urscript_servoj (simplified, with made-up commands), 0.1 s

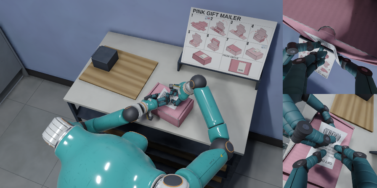R joints 66 27 -38 81 76 -83 25, 523 20 946, 4 53 -85, 88 39 28, 19, tips 0 -17 145, 12 19 146, -12 18 147. L joints 28 23 -37 126 -12 -71 -23, 501 63 956, 91 -21 -36, 6 92 -38, 30, tips 0 26 144, 12 -21 147, -12 -20 146. Torso joints 485. Base. Camera -239 -370 2129, 47 37 -80, 52 -85 -8
right: servoj([1.1578, 0.4721, -0.6581, 1.4095, 1.3215, -1.4552, 0.4297])
right: rq_move(217)
right: set_thumb([0.000, -0.017, 0.145])
right: set_index([0.012, 0.019, 0.146])
right: set_middle([-0.012, 0.018, 0.147])
left: servoj([0.4875, 0.4064, -0.6506, 2.1995, -0.2109, -1.2423, -0.3992])
left: rq_move(195)
left: set_thumb([0.000, 0.026, 0.144])
left: set_index([0.012, -0.021, 0.147])
left: set_middle([-0.012, -0.020, 0.146])
set_torso([0.485])
set_base([0.000, 0.000, 0.0000])

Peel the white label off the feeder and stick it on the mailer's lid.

right: servoj([1.1476, 0.4731, -0.6647, 1.4094, 1.3115, -1.4520, 0.4254])
right: rq_move(194)
right: set_thumb([0.000, -0.029, 0.148])
right: set_index([0.012, 0.019, 0.147])
left: servoj([0.4897, 0.4414, -0.6162, 2.2286, -0.1726, -1.2507, -0.4126])
left: rq_move(190)
left: set_thumb([0.000, 0.029, 0.145])
left: set_index([0.012, -0.020, 0.147])
left: set_middle([-0.012, -0.021, 0.146])
set_base([0.000, 0.000, 0.0002])
